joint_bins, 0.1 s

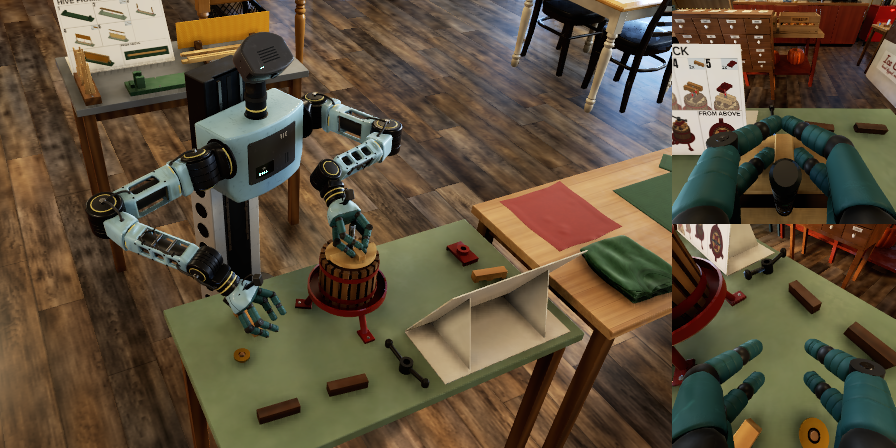R joints 109 105 -115 120 93 -38 76, 482 -377 869, 69 33 -65, 42 -91 -1, 39, tips 19 -28 131, 19 28 131, -19 28 131, -19 -28 131. L joints 93 8 -86 98 -149 72 -13, 554 -140 1004, 83 -35 -42, -39 -92 0, 0, tips 19 4 130, 19 -9 130, -19 -16 131, -19 17 131. Torso joints 572. Base. Camera 1257 -1152 2046, -48 62 -62, 77 64 5

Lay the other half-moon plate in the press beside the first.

128 128 128 128 128 128 128 91 128 128 128 128 128 128 128 128 128 128 128 128 128 128 127 128 127 128 128 0 128 128 128 128 128 128 128 128 128 128 128 128 128 128 128 128
